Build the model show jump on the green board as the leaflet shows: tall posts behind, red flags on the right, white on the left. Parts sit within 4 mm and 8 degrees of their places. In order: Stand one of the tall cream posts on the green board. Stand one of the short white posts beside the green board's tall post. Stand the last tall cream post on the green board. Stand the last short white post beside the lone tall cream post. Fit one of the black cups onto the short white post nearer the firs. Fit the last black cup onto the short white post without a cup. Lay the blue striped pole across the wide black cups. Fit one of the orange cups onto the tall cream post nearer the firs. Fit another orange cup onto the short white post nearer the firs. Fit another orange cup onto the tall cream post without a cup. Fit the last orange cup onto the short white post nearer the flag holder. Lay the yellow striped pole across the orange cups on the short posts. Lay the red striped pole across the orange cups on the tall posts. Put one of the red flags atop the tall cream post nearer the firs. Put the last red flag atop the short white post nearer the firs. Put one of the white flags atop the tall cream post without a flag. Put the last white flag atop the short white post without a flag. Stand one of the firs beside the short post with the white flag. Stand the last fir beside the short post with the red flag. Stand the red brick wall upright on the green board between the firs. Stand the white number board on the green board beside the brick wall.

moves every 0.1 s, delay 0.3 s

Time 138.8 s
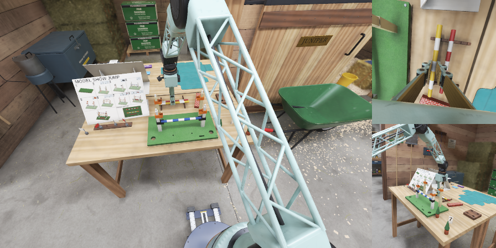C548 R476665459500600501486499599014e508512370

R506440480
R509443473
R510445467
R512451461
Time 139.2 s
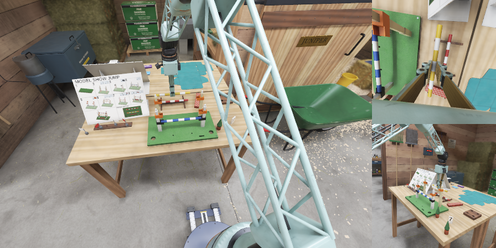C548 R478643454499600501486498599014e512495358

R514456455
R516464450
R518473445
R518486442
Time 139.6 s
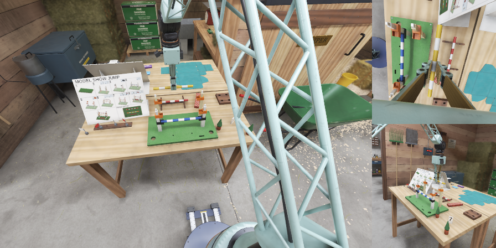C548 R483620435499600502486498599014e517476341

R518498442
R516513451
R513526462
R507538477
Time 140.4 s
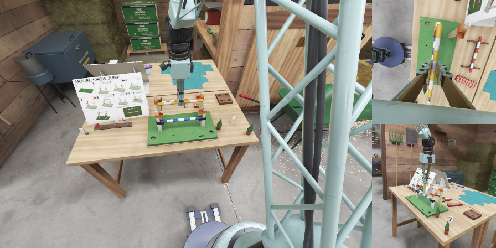C548 R493628403500600500486500599014e523462324

R500513500
R500507500
hold
hold
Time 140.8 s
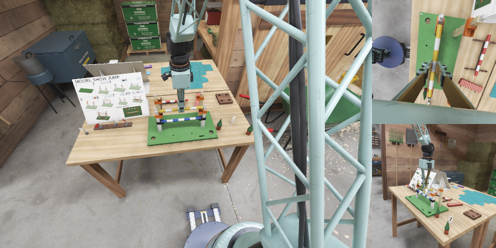C548 R494637403500600500486500599014e521465328

hold
hold
R500502500
R499504500
R499507500
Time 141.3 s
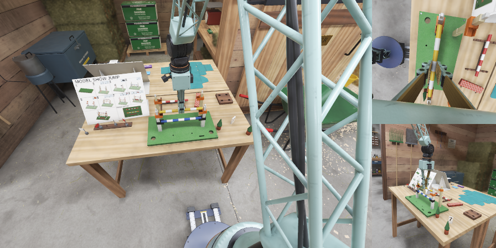C548 R494638403500600500486500599014e521465329

R500508500
R500509500
R500508500
R500507500
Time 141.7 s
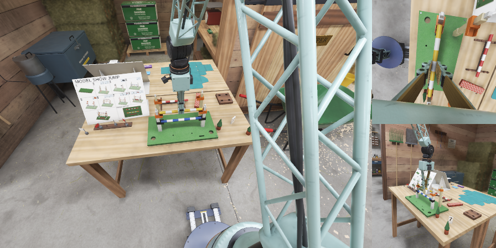C548 R493640403500600500486500599014e520467330

R500506500
R500504500
hold
hold
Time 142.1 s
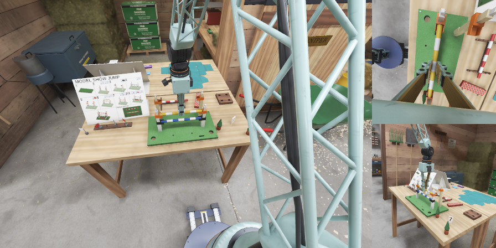C548 R493643403500600500486500599014e520468332

hold
R500501500500500500517
hold
hold
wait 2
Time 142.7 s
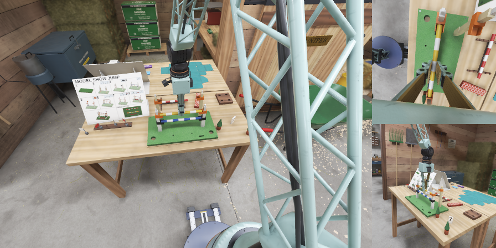C548 R493643403500600500486500599021e520468332

hold
R500496500
R500488500
R499481503
R498477507
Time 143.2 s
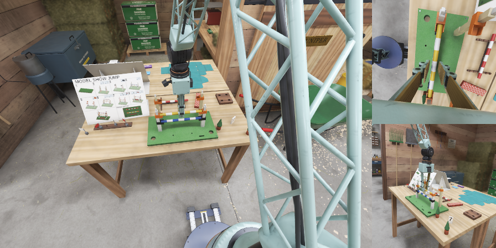C548 R493643403500600500486500599031e520468332

R495482517
R492491531
R488504545
R485514554
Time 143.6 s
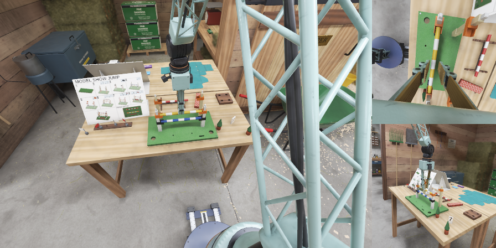C548 R492635406500600500486500599031e521466329

R483521558
R483526558
R484528556502500501503
R484530555503500501500
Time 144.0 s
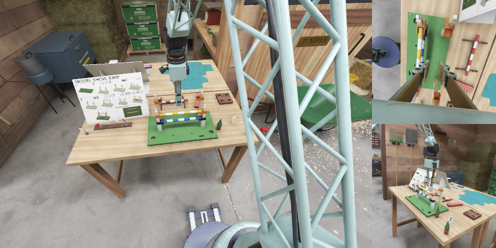C548 R487639427500600498486502599031e517478343

R484532555
R484534554
R486534550
R487533545
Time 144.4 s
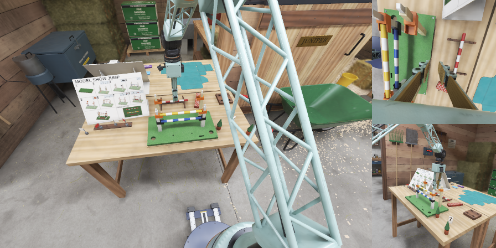C548 R481649447500600497487503599034e511498361

R490529535
R493523523
R496515513
hold
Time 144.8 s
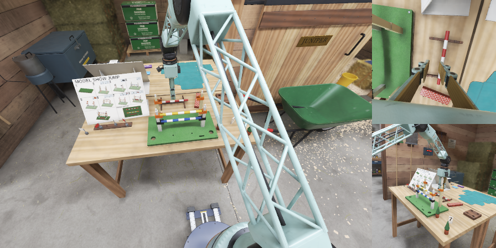C548 R475662467501600497487503599034e508519374

hold
hold
hold
R500508500
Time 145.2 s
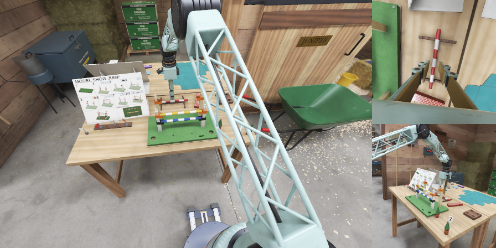C548 R474667472500600499486501599034e507522376

R500516500
R500522500
R500520501
R500515501
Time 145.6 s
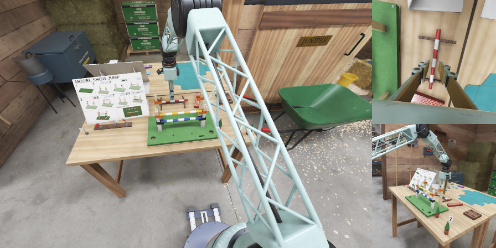C548 R474669472500600500486500599034e507524377

R500512500501500500474
R500507499
hold
hold
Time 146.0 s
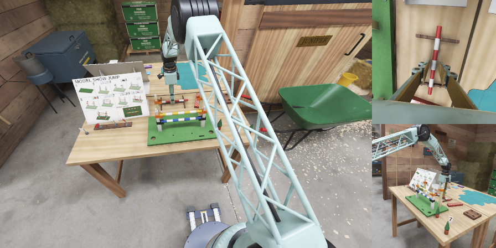C548 R474677472500600500486500599034e506528379

hold
hold
R500499500
R500493500
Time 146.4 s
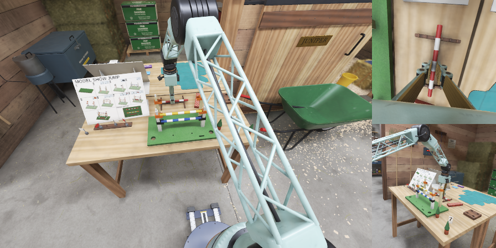C548 R474678472500600501486499599014e506527379

R500485499
R502476495
R504469489
R507460479
R510454471
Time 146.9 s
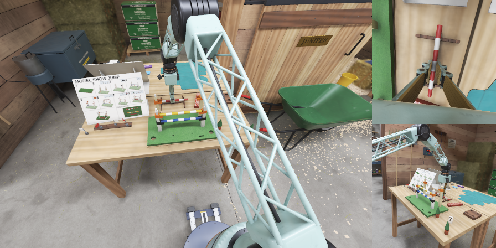C548 R474674471500600501486499599014e507523376

R512450466498500499500
R513450465
R513452463
R513452462
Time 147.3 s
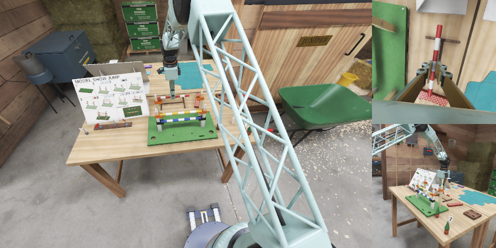C548 R478654460499600503486497599014e511504365

R514453461
R514455460
R514459461
R513465463
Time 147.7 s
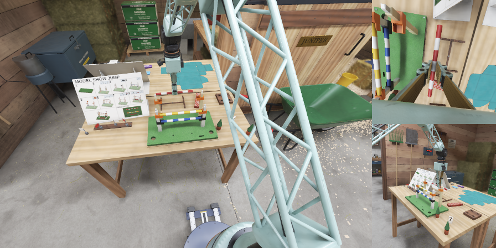C548 R483636446500600503486497599014e516483349

R511476469
R508489477
R505506487
R502518494498500500500
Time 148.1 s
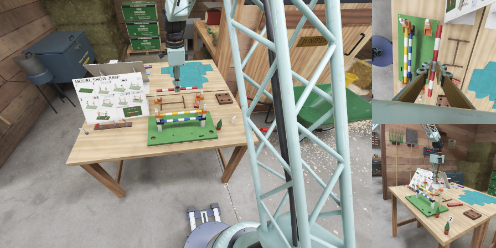C548 R489619429500600502486497599014e521469334

R500524499
R500521500
R500516500
R500512500
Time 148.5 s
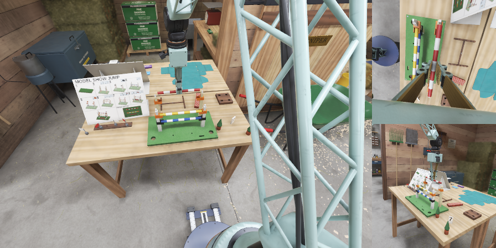C548 R490625425500600500486500599014e521470335

hold
hold
R500499500
hold
